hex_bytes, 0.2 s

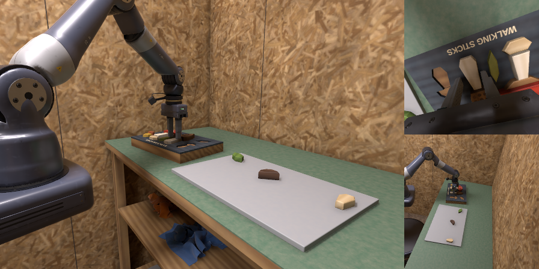R -107 214 960, 0 100 -1, -67 0 74, 39. Camera 286, 0 22 98, 100 0 0

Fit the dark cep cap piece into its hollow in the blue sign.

7EF70470D8037E58869C2
